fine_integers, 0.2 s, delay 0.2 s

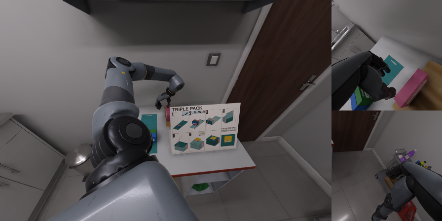R 327 -497 415, 0 0 -100, 100 0 0, 96, tips 17 -13 122, 29 106 123, 6 107 125, -18 107 121. L 429 600 142, 7 -7 -100, 72 -69 10, 41, tips 17 -18 123, 26 -75 125, 6 -75 124, -15 -75 121. Base. Head 57 43. Camera 96 70 674, 40 61 -68, 84 -55 0
32743,-49654,41504,22214,22212,-5,9600,1683,-1269,12194,2906,10595,12350,560,10699,12461,-1797,10678,12108,42858,59965,14240,28092,11903,544,4068,1731,-1786,12338,2606,-7468,12480,560,-7540,12412,-1512,-7532,12116,0,0,0,9904,7455

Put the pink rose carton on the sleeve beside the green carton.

32719,-49669,41499,22216,22213,-10,9600,1682,-1267,12195,2905,10594,12350,560,10697,12462,-1797,10676,12109,46647,60745,10867,26437,15378,729,4043,1720,-1770,12334,2649,-7469,12479,560,-7547,12408,-1558,-7533,12113,-10,0,0,9894,7455
